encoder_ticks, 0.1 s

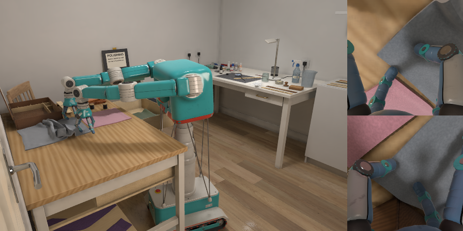R joints 88 15 -42 17 58 -90 -8, 662 -186 826, 5 1 -100, 91 41 5, 37, tips 0 -25 123, 92 0 113, 0 25 123, -96 0 108. L joints 94 9 -78 37 -89 84 70, 588 15 814, 3 1 -100, 92 40 3, 36, tips 0 25 123, 94 0 110, 0 -24 122, -92 0 112. Torso joints 333. Base. Camera 551 1429 1383, -30 -89 -35, -94 33 -2
3049,2220,1569,2246,2711,1029,1960,37,0,-25,123,92,0,113,0,25,123,-96,0,108,3121,2151,1161,2468,1032,3004,2842,36,0,25,123,94,0,110,0,-24,122,-92,0,112,333,0,0,2048

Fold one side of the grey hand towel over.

2990,2250,1637,2387,2641,987,2015,37,0,-25,123,95,0,110,0,25,124,-96,0,109,3114,2145,1157,2458,1028,2998,2838,37,0,24,123,97,0,108,0,-24,123,-96,0,109,336,0,0,2048
